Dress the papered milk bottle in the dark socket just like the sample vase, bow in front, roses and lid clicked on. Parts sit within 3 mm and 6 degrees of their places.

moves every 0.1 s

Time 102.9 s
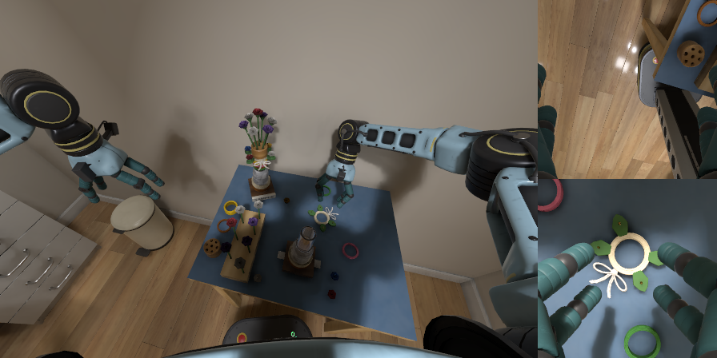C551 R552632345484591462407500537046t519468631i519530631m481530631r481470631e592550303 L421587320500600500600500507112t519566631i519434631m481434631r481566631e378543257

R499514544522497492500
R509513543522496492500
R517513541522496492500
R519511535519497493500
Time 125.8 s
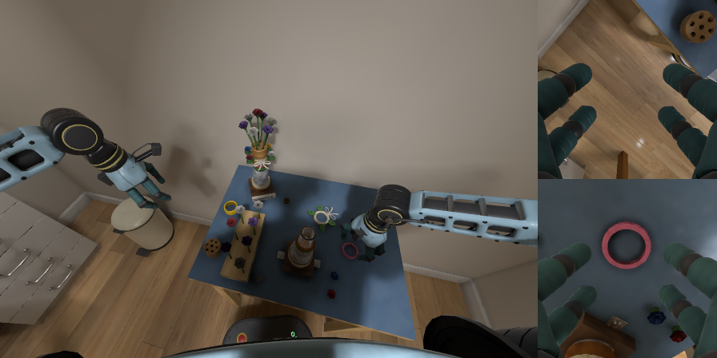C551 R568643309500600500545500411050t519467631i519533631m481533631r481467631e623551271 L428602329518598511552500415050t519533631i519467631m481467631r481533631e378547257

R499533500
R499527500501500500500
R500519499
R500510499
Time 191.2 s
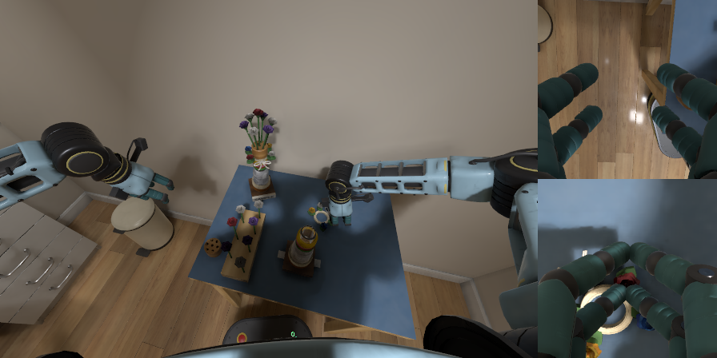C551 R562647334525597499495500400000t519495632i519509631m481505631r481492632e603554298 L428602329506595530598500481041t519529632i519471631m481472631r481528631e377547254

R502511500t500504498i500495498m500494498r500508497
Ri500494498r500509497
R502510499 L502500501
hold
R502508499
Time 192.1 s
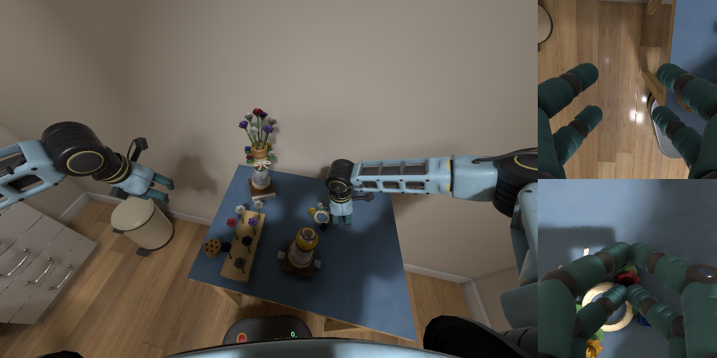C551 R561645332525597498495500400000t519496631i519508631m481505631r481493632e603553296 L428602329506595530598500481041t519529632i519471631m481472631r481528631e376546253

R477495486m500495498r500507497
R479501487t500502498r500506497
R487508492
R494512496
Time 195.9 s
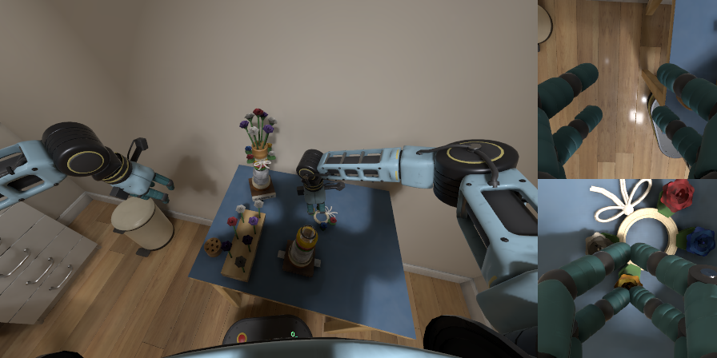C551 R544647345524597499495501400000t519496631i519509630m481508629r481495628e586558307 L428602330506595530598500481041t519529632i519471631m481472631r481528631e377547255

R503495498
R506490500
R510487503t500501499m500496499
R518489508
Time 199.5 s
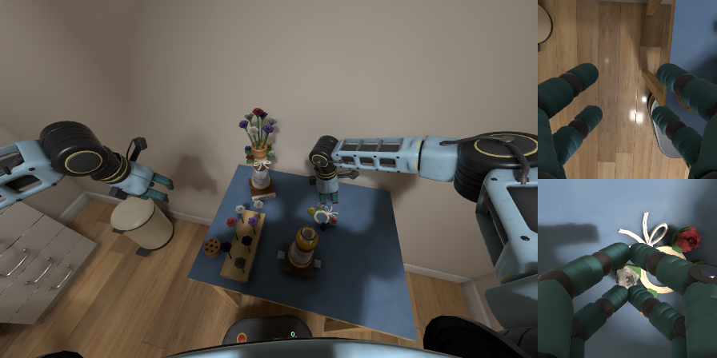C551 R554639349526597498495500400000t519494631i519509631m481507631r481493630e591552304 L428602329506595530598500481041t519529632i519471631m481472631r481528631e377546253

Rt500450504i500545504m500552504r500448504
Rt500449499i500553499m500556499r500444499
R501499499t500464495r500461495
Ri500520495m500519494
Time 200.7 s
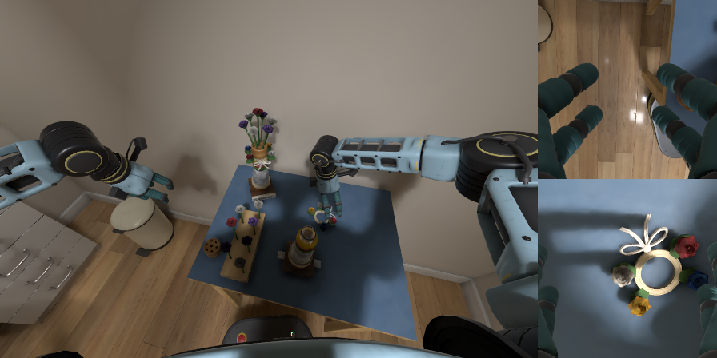C551 R553639349525597499513495401112t519435632i519565631m481565631r481435631e592552304 L428602329506595530598500481041t519529632i519471631m481472631r481528631e377546253

R500498497492465503500
R500498497491460503500
R500499496491455503500e504494498
R499498495490450504500e503494499
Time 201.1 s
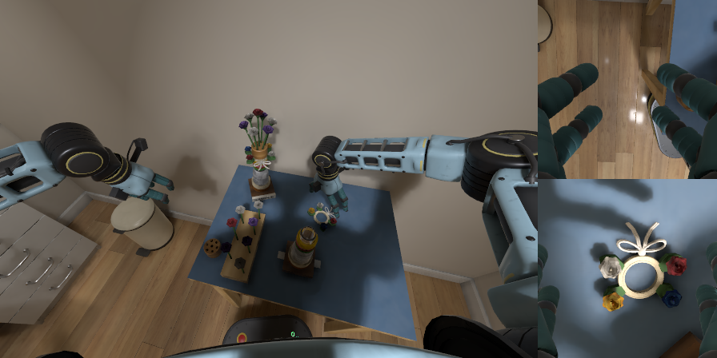C551 R553639348522598499557487419112t518435632i519564631m481564631r481436631e593551303 L428602329506595530598500481041t519529632i519471631m481472631r481528631e377546253

R499498495490446504500e503493499
R499497494489443504500e504493498
R499497494490440504500e503493499
R499498494490438505500e505493498
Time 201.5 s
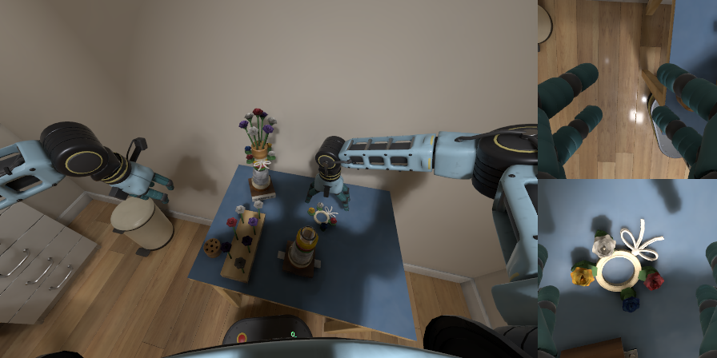C551 R552638346517599500595483475112t518435632i519564631m481564631r481436631e595548302 L428602329506595530598500481041t519529632i519471631m481472631r481528631e377546253

R499498493491437505500e505495496
R499498493491436505500e505494496
R499497492492437504500e506494496
R499497493493437504500e503494498
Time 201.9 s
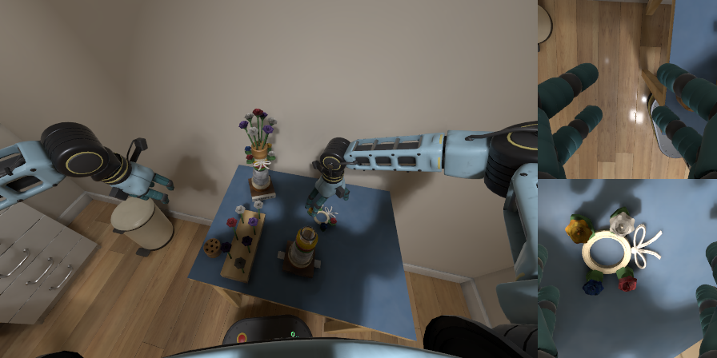C551 R551638344511599500585490552112t518435632i519564631m481564631r481436631e597545301 L428602329506595530598500481041t519529632i519471631m481472631r481528631e377546253

R499497493494439504500e504494497
R498498493495442505500e504494497
R499498493496445504500e504495497
R499498493497449504500e504495497
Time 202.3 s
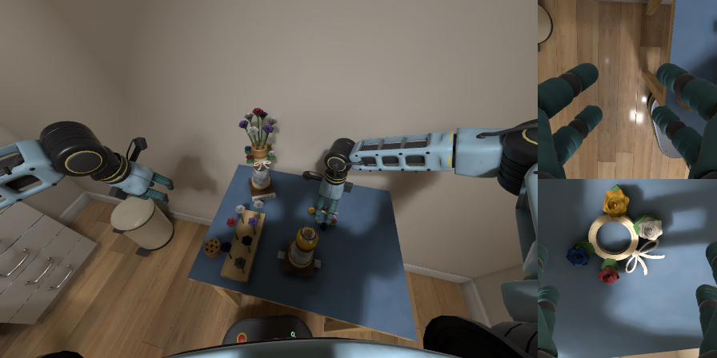C551 R551637342506600500529498596112t518435632i519564631m481564631r481436631e599543300 L428602329506595530598500481041t519529632i519471631m481472631r481528631e377546253

R499498494498453503500e504496497
R498498494498458503500e504497497
R498498495499463503500e501497499
R499498495499469503500
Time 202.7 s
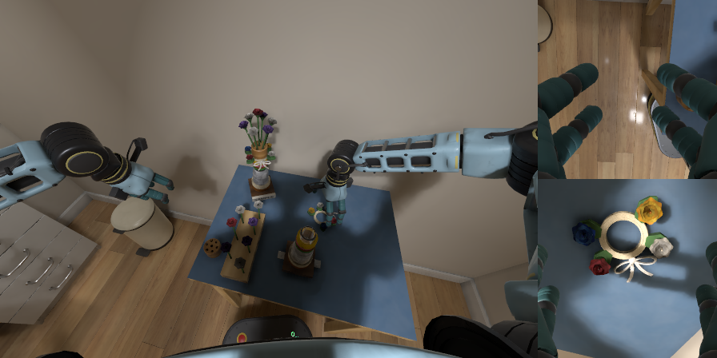C551 R550636340502600500476500597112t518435632i519564631m481564631r481436631e600542299 L428602329506595530598500481041t519529632i519471631m481472631r481528631e377546253

R500499496499475502500
R500499496499482501500
R500499497500489501500
hold
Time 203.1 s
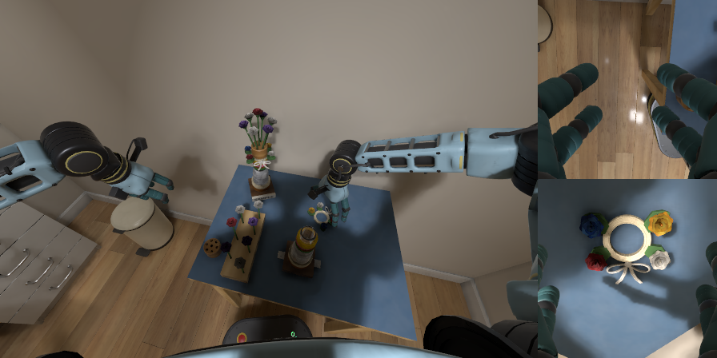C551 R550636339500600500452500588112t518435632i519564631m481564631r481436631e601541298 L428602329506595530598500481041t519529632i519471631m481472631r481528631e377546253

R500500499500498500500
hold
hold
hold
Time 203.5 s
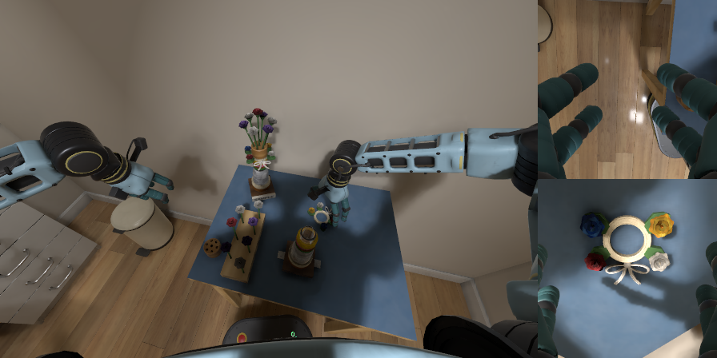C551 R550636339500600500451500587112t518435632i519564631m481564631r481436631e601541298 L428602329506595530598500481041t519529632i519471631m481472631r481528631e377546253

R501513498e500512501
R501526498
R501537498501501501500
R501539499
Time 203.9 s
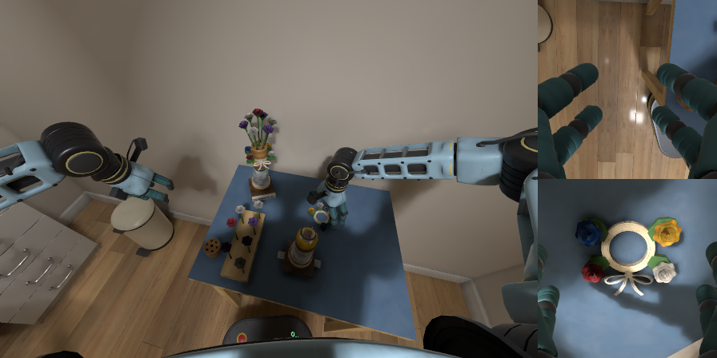C551 R550643339500600500451500587112t518435632i519564631m481564631r481436631e600547299 L428602329506595530598500481041t519529632i519471631m481472631r481528631e377546253

R501532498
R501523498
R500512499
R500505499500500500500
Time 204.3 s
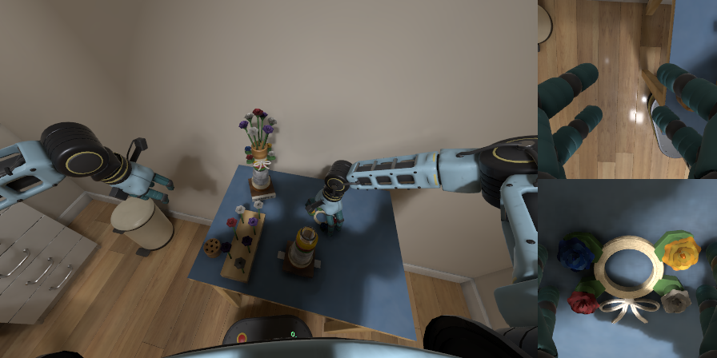C551 R550653339500600500451500587112t518435632i519564631m481564631r481436631e598552300 L428602329506595530598500481041t519529632i519471631m481472631r481528631e377546253

hold
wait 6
Rt500504500i500496500m500495500r500505500
hold
Ri500496500m500495500r500505500
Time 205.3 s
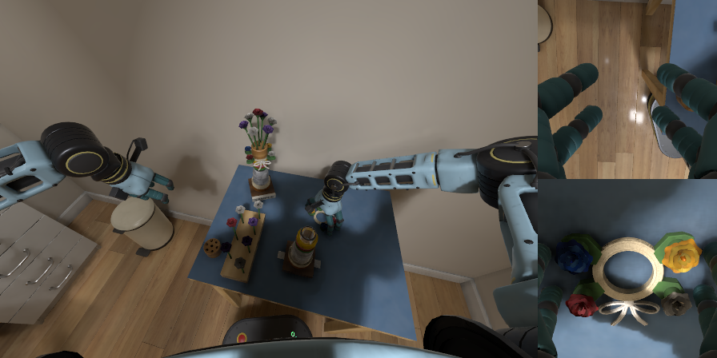C551 R550653339500600500451500587106t518439632i519561631m481560631r481440631e597552300 L428602329506595530598500481041t519529632i519471631m481472631r481528631e377546253

Rt500503500i500496500m500496500r500505500
Rt500503500i500496500m500496500r500505500
Rt500503500i500496500m500496500r500504500
Rt500503500i500496500m500496500r500504500
Rt500503500i500496500m500496500r500504500
Rt500503500i500496500m500501500r500499500
Rt500503499i500496499m500501500r500499500
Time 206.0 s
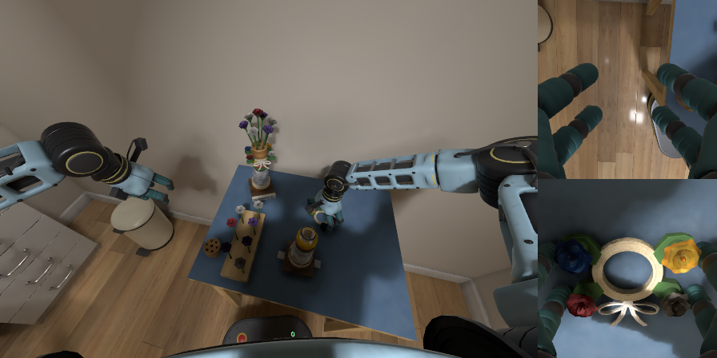C551 R550653339500600500451500587092t518445632i519553632m481555631r481446631e597552300 L428602329506595530598500481041t519529632i519471631m481472631r481528631e377546253

Rt500503499i500501499
Rt500499500i500499501m500497501r500504501
Rt500503501i500492501m500491501r500509501
Rt500507502i500486502m500485502r500515502
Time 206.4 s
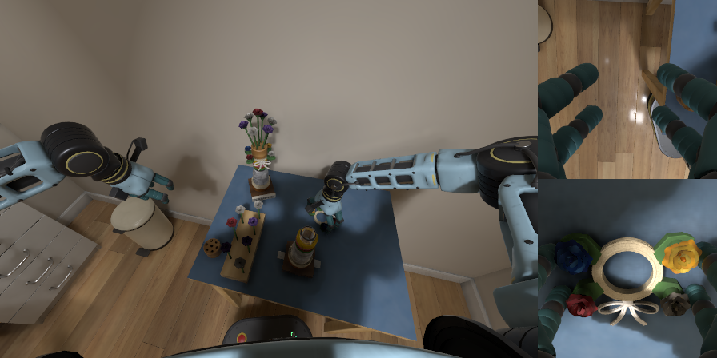C551 R550653339500600500451500587091t518446631i519552631m481554632r481446631e597552300 L428602329506595530598500481041t519529632i519471631m481472631r481528631e377546253

Rt500508501i500486501m500485501r500515501
Rr500516501
Ri500487501
Rr500515501
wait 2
R500489499500501500500
R500479499500503500500
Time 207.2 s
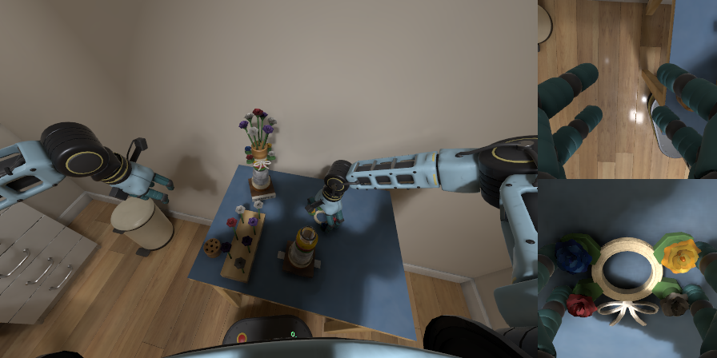C551 R550652339500600500452500588088t518448632i519551632m481553631r481447631e598551300 L428602329506595530598500481041t519529632i519471631m481472631r481528631e377546253

R500474498500507500500
R500475495500512500500
R499475494500517500500
R499474493500521500500
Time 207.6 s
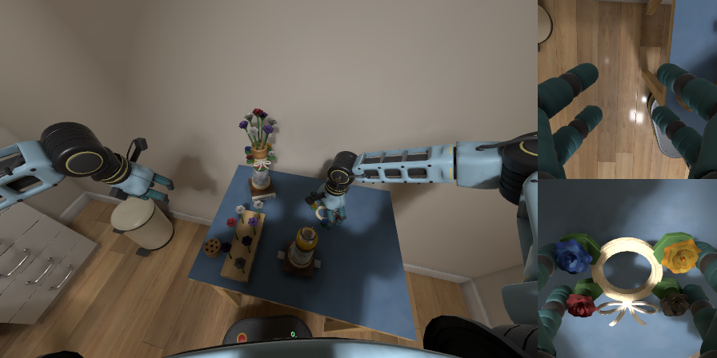C551 R549642337500600500466499594088t518448632i519551632m481553631r481447631e601547298 L428602329506595530598500481041t519529632i519471631m481472631r481528631e377546253

R498473493500522500500
R498472492500523500500
R498471492500523500500e505486495
R498472492499523500500
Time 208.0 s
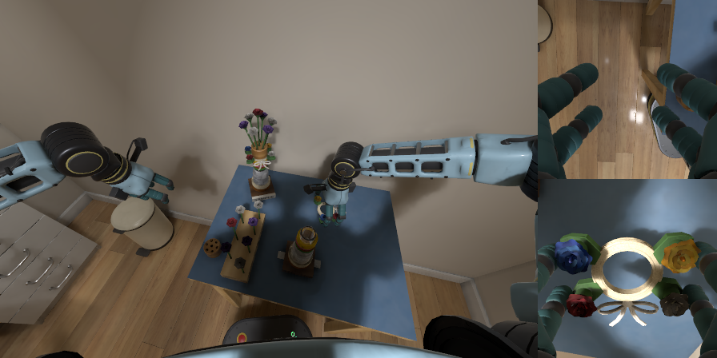C551 R549633335500600501494499600088t518448632i519551632m481553631r481447631e604543296 L428602329506595530598500481041t519529632i519471631m481472631r481528631e377546253

R498472492499522500500
R497472492499522500500
R496472492500523499500
R495473491500523499500
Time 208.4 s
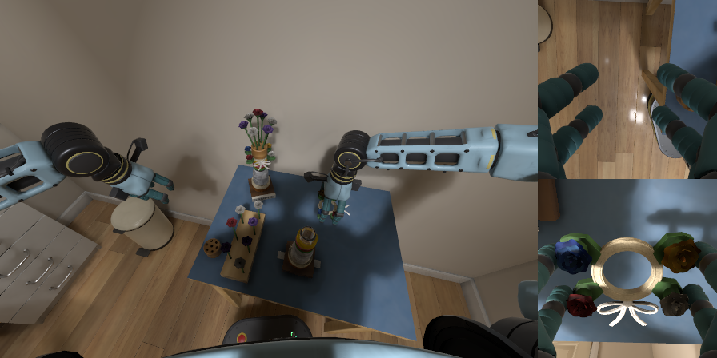C551 R547623333500600500522500598088t518448632i519551632m481553631r481447631e606538293 L428602329506595530598500481041t519529632i519471631m481472631r481528631e377546253

R493474490500523500500
R491475490500523500500
R490475489500523500500
R489475489500522500500e496487500
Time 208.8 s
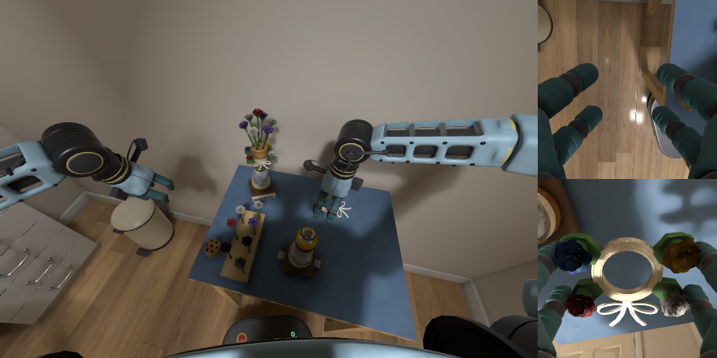C551 R544614329500600501549499587088t518448632i519551632m481553631r481447631e607535292 L428602329506595530598500481041t519529632i519471631m481472631r481528631e377546253

R489476489499522500500
R489476489499522500500
R489475489499523500500
R489475489500523500500
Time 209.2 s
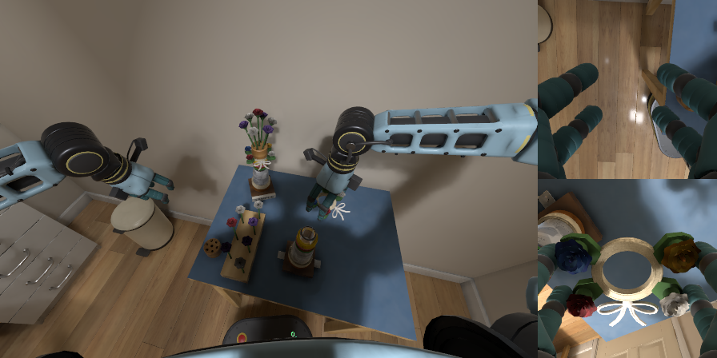C551 R540605326500600500571500571088t518448632i519551632m481553631r481447631e606531292 L428602329506595530598500481041t519529632i519471631m481472631r481528631e377546253

R489475489500523500500
R489476489500523500500
R489477488500523500500
R489479488500523500500
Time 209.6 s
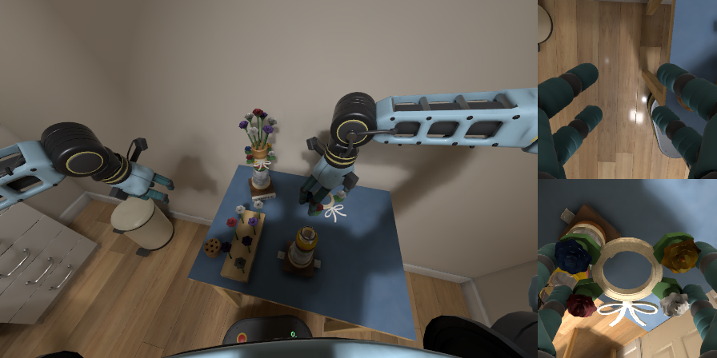C551 R536597322500600501588500548088t518448632i519551632m481553631r481447631e605527291 L428602329506595530598500481041t519529632i519471631m481472631r481528631e377546253

R489485485500522500500e494488500
R489491483500522500500e493489501
R490499479499522500500e495492501
R490505478499523500500
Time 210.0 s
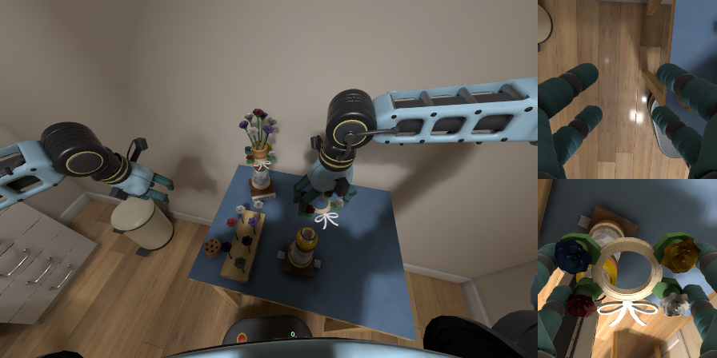C551 R532594316500600500598499522088t518448632i519551632m481553631r481447631e603523291 L428602329506595530598500481041t519529632i519471631m481472631r481528631e377546253

R490510476500523500500
R490511475500523500500
R490511475500523500500
R490511475500522501500
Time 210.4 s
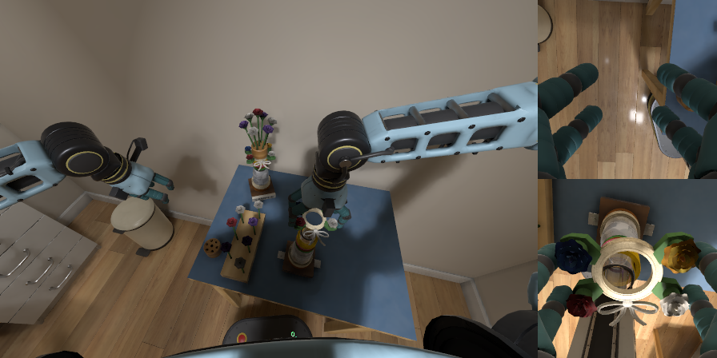C551 R528598308501600500600499493088t518448632i519551632m481553631r481447631e600522293 L428602329506595530598500481041t519529632i519471631m481472631r481528631e377546253

R492509479500519501500
R494507484500515501500
R497504490
R499502495499504500500
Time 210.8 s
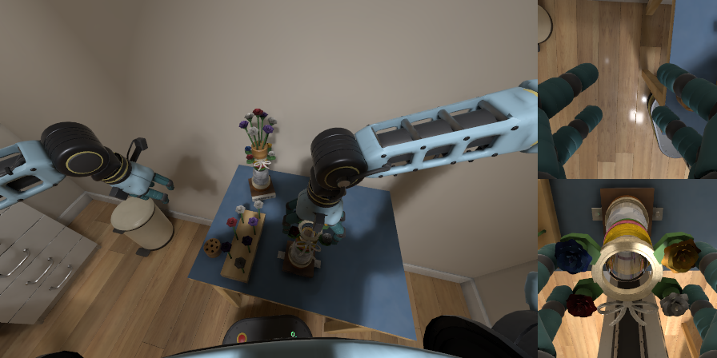C551 R526600303500600500597500477088t518448632i519551632m481553631r481447631e598522294 L428602329506595530598500481041t519529632i519471631m481472631r481528631e377546253

hold
hold
R500503499500499500500
R500507499500498500500e496500503
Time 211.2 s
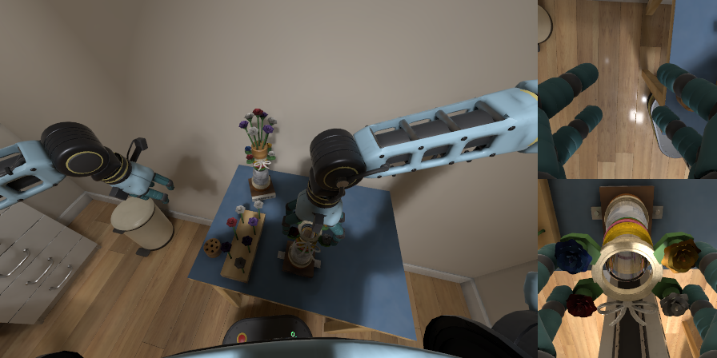C551 R526601302500600500597500477088t518448632i519551632m481553631r481447631e598522295 L428602329506595530598500481041t519529632i519471631m481472631r481528631e377546253

R500511499
R500513499
R501514499
R501513499
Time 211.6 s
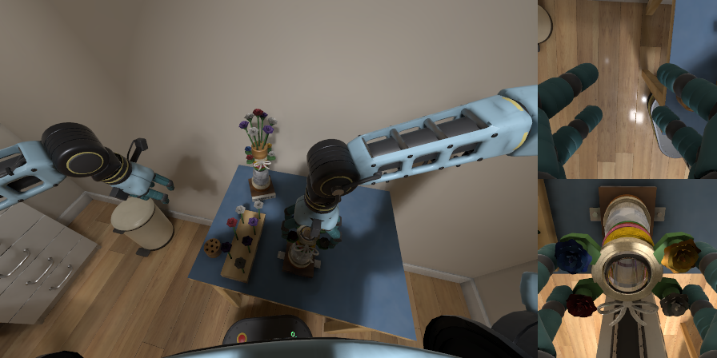C551 R526606302500600499598499478088t518448632i519551632m481553631r481447631e596523296 L428602329506595530598500481041t519529632i519471631m481472631r481528631e377546253

R501509499
hold
hold
hold
Rt500504501i500490501m500489502r500511502 L503501497500505500500t500505500i500495500m500495500r500505500
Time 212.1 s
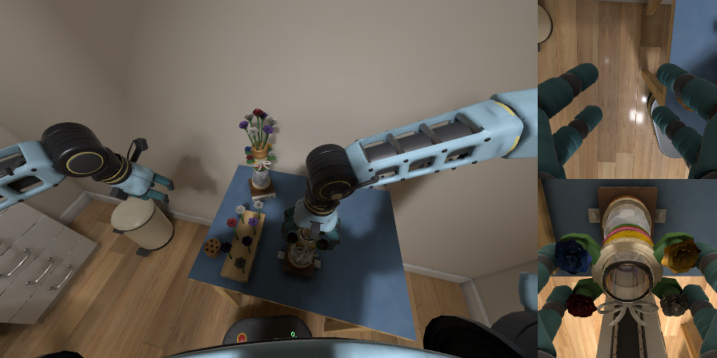C551 R526608302500600499598500478088t518448632i519551632m481553631r481447631e596524297 L428602329506595530598500481041t519529632i519471631m481472631r481528631e377546253

Rt500501500i500497500m500496500r500504500 L505503495499511501500m500494500r500506500
Rt500499500i500501500m500501500r500499500 L507504492498517501500i500495500
Rt500497500i500503500m500503500r500497500 L509505491498521501500
Rt500495500i500505500m500505500r500495500 L510506490498523501500
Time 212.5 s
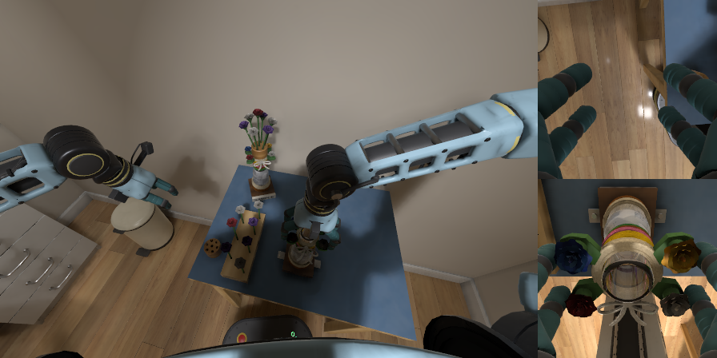C551 R526608302500600499598500478092t518445631i519553631m481555631r481445631e596524297 L430604327510596527593501464050t519533632i519467631m481467631r481534631e377547253

R501498499t500490500i500513500m500511500r500490500 L510506490497523501500
R501487499i500510500m500508500r500492500 L509506491497523501500
R502476500501499500500 L509506491498523502500
R506471505502497500500 L510507492499523502500
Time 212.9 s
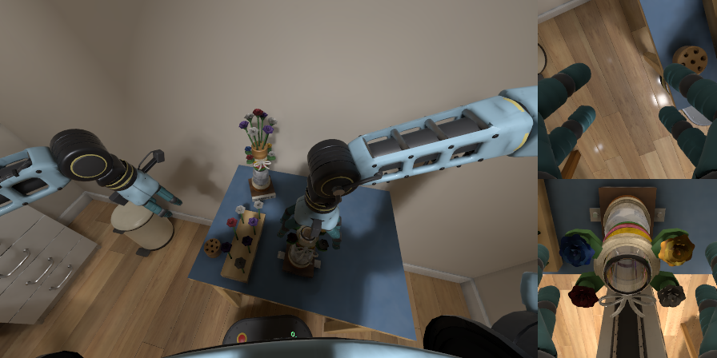C551 R526604303500600500598500478112t518436631i519564631m481564631r481436631e597523295 L433606324515597520579501439051t519533632i519466631m481466631r481534631e377547253

R513473512504494499500 L510508491499523502500
R522480521506490499500 L510509493499523503500
R530487529508486499500 L509510494500523503500
R538496535509484500500e529511476 L510510494500523503500
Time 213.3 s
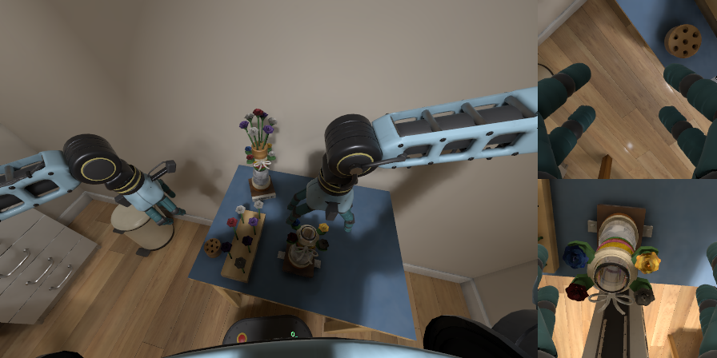C551 R532596309500600506599500489112t518435631i519565631m481564631r481435631e604522290 L437610321517597515558502419051t519533632i519466631m481466631r481534631e378548256

R543502539510482500500 L510510494501523503500e503500509
R545505541511482500500 L509510494501523503500e504499510
R546507541511481500500 L509510494501523503500
R545509541511481500500e527530473 L509510494500523503500
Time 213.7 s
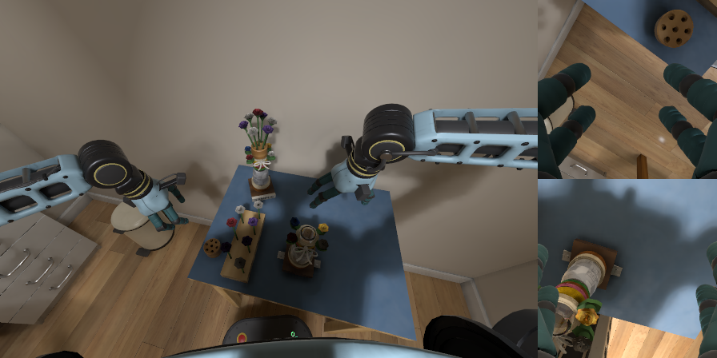C551 R547597324497598518599501511112t518435631i519565631m481564631r481435631e615529280 L440613319517598511533505406051t519533632i519466631m481466631r481534631e378548258

R543512540511482501500 L509510494500523503500
R537513534510485501500 L509510494500523504500
R529511526508489501500 L508511494501523504500
R517507514505493500500 L508510494501523503500
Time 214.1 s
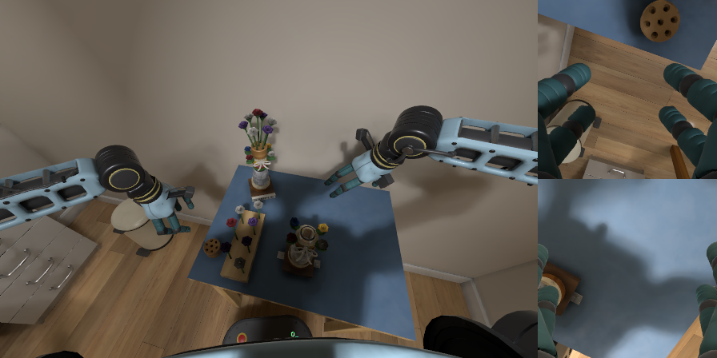C551 R560601337491596527595501530112t518435631i519565631m481564631r481435631e622537272 L443617318515599506504506400051t519533632i519466631m481466631r481534631e380549262

R507503506 L508510493501523503500
L508510494500523503500
L509511494500523503500
L509510494500523503500
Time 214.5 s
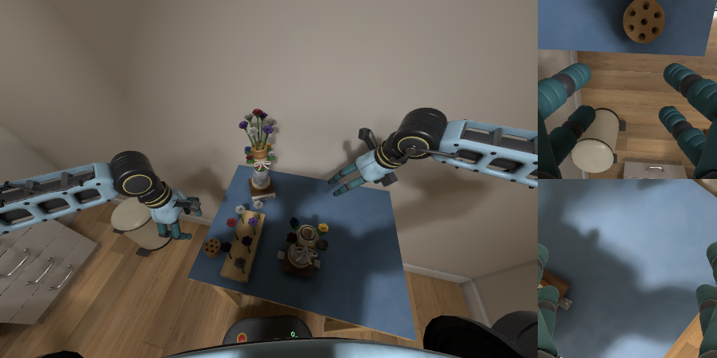C551 R562602339490595529594500533112t518435631i519565631m481564631r481435631e623538271 L446621316512599503476506403051t519533632i519466631m481466631r481534631e382551266

L509510494501523503500
L509510493501523503500
L509511494501523503500e507501512
L509510494500523503500e508501513
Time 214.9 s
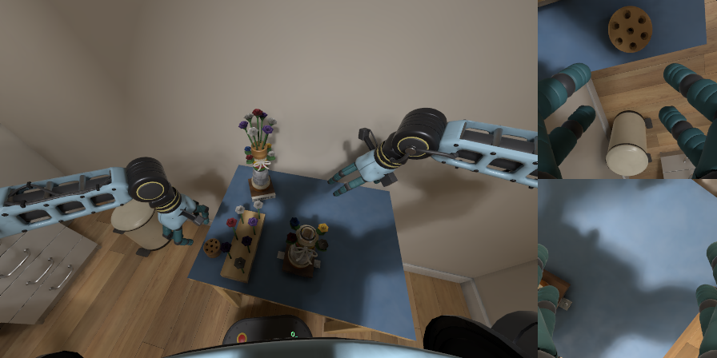C551 R562602339490595529594500533112t518435631i519565631m481564631r481435631e622538271 L449625314509600501449505414051t519533632i519466631m481466631r481534631e384552269

L509510494500522503500e508500513
L509510494501522503500
L508510494501523503500
L509510493501523503500
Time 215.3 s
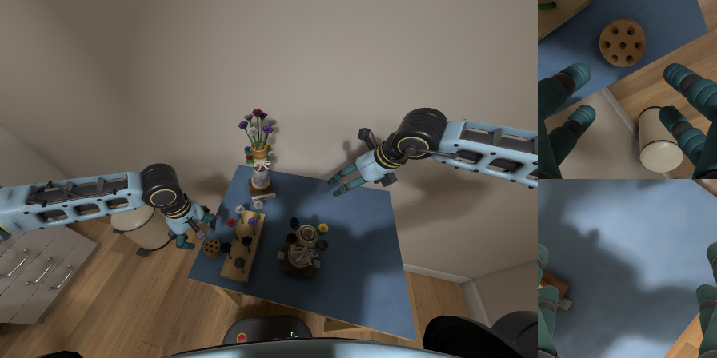C551 R562602339490595529594500533112t518435631i519565631m481564631r481435631e622538271 L452629312505600499427503432051t519533632i519466631m481466631r481534631e386553274

L509510493501523503500
L509510494501523503500
L509509495501522503500
L508507496501519502500
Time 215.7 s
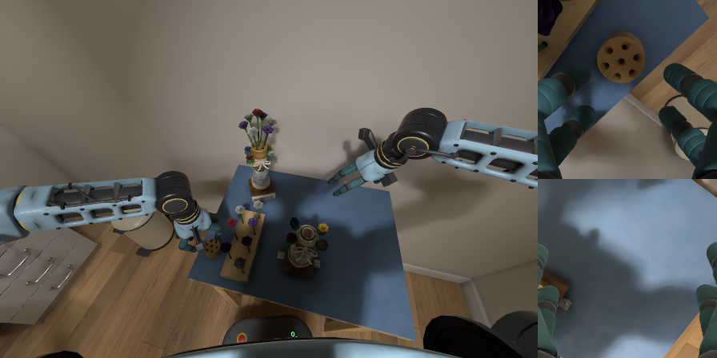C551 R562602339490595529594500533112t518435631i519565631m481564631r481435631e622538271 L455633310501600499411501455051t519533632i519466631m481466631r481534631e390554277

L507505497501515501500
L505502498501509500500
hold
hold
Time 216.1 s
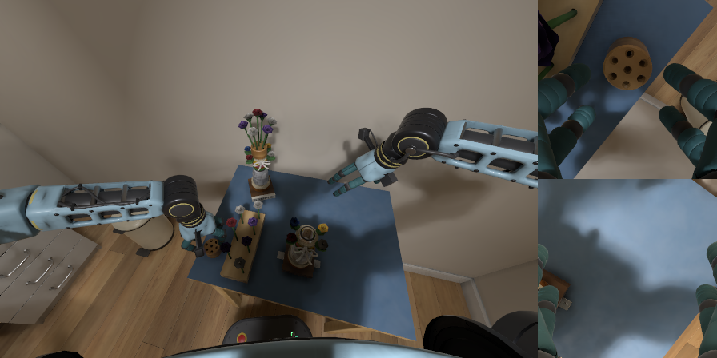C551 R562602339490595529594500533112t518435631i519565631m481564631r481435631e622538271 L457634310500600500405500468051t519533632i519466631m481466631r481534631e391555279

hold
L499500499
hold
L498500498
R499499498 L498500498
hold
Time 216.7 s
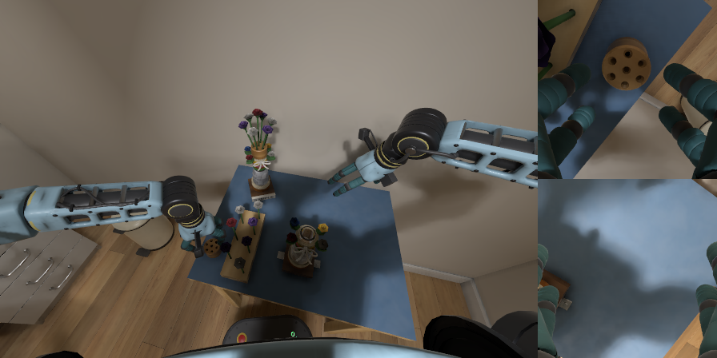C551 R562602339490595529594500533112t518435631i519565631m481564631r481435631e622538271 L457634309500600500405500468051t519533632i519466631m481466631r481534631e391555279

L499500499
R499500499
hold
hold
R500499499 L500512500
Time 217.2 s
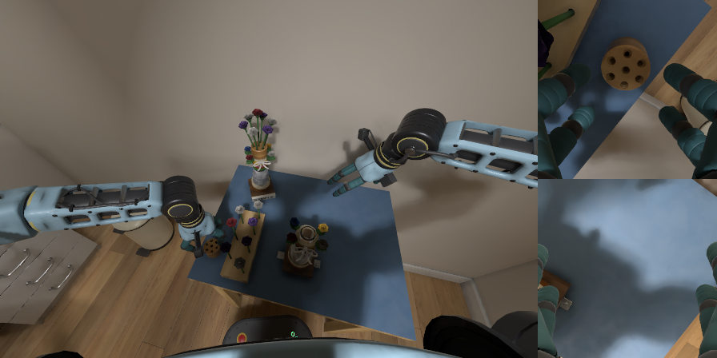C551 R562602339490595529594500533112t518435631i519565631m481564631r481435631e622538271 L457634309500600500405500468051t519533632i519466631m481466631r481534631e391555279

L501524500
L501532500e510512508
L501533500
L501527500
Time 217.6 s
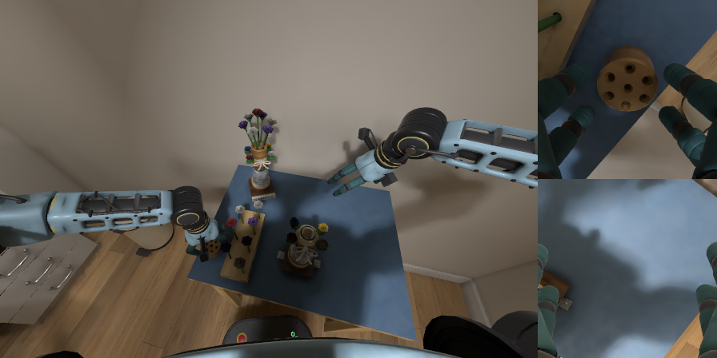C551 R562602339490595529594500533112t518435631i519565631m481564631r481435631e622538271 L457645310500600500405500468051t519533632i519466631m481466631r481534631e393558281

L500519499
L500510498
hold
L500501499
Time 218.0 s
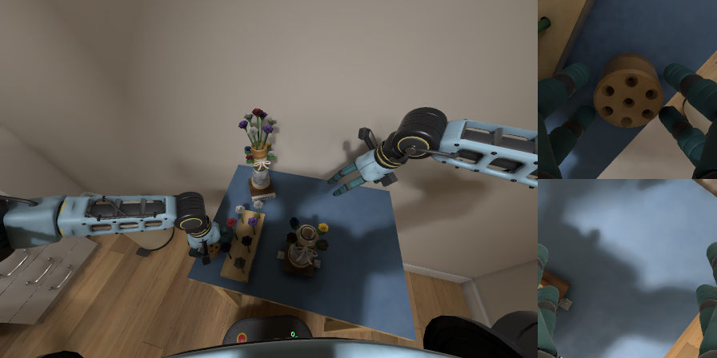C551 R562602339490595529594500533112t518435631i519565631m481564631r481435631e622538271 L457649310500600500405500468051t519533632i519466631m481466631r481534631e394561281

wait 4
L500499499
hold
hold
Lt500495500i500505500m500505500r500495500
hold
Lt500494500i500505500m500505500r500495500
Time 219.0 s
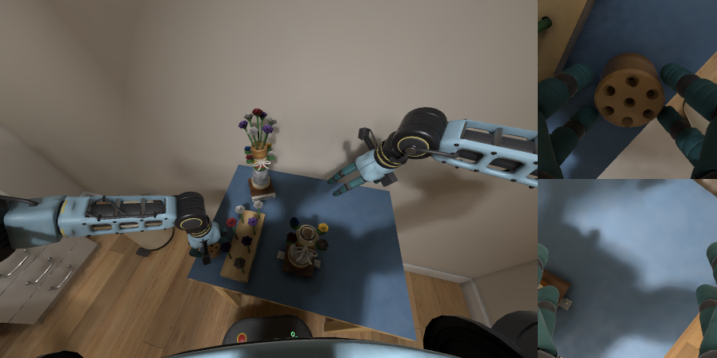C551 R562602339490595529594500533112t518435631i519565631m481564631r481435631e622538271 L457649310500600500405500468045t519530632i519469631m481469631r481531631e394561281

Lt500494500i500505500m500505500r500495500
Lt500494500i500506500m500505500r500494500
Lt500494500i500506500m500505500
Lt500498499i500502499m500502499r500498499
